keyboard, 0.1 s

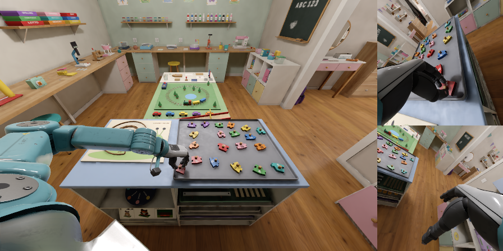R 521 176 -139, 0 100 0, 49 0 87, 96, tips 15 -12 123, 21 106 124, 4 106 125. L -40 485 301, 0 100 0, -86 -1 -50, 15, tips 15 -32 124, 24 -62 125, 6 -61 125. Base. Head 29 41. Camera 528, 0 65 76, 100 0 0

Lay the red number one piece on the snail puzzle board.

L> f3 x7 index 0 1 0 middle 0 1 0
